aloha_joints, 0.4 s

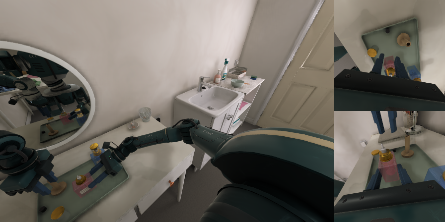R joints 60 25 -92 67 -22 44 -106, 490 40 45, -6 95 -30, 100 6 0, 44. L joints 100 30 -113 89 -81 72 -60, 500 141 120, 0 0 -100, 90 -44 0, 30. Torso joints 383. Base. Camera 98 -56 551, 65 -53 -55, -63 -78 0
[1.746, 0.521, -1.979, 1.560, -1.408, 1.257, -1.046, 0.28, 1.051, 0.440, -1.604, 1.169, -0.383, 0.773, -1.844, 0.40, 0.383, 0.000, 0.000, 0.000]

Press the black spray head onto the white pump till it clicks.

[1.696, 0.604, -2.019, 1.532, -1.440, 1.208, -0.867, 0.28, 1.051, 0.440, -1.604, 1.168, -0.383, 0.774, -1.844, 0.31, 0.383, 0.000, 0.000, 0.000]
